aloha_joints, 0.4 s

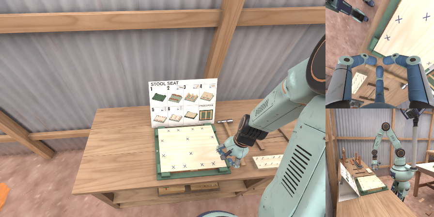R joints 23 22 137 8 17 -30, 299 -129 907, 0 0 -100, 100 0 0, 16, tips 0 -16 133, 14 8 133, -13 8 132. Torso joints 313. Base. Head -5 48. Camera 47 204 1563, 67 -6 -74, -9 -100 0
[0.400, 0.385, 2.390, 0.135, 0.290, -0.529, 0.11, 0.000, -0.016, 0.133, 0.014, 0.008, 0.133, -0.013, 0.008, 0.132, 0.313, 0.000, 0.000, 0.000, -0.086, 0.839]

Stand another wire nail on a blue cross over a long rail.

[0.679, 0.467, 2.213, 0.138, 0.401, -0.805, 0.11, 0.000, -0.016, 0.133, 0.014, 0.008, 0.133, -0.013, 0.008, 0.132, 0.313, 0.000, 0.000, 0.000, -0.086, 0.839]
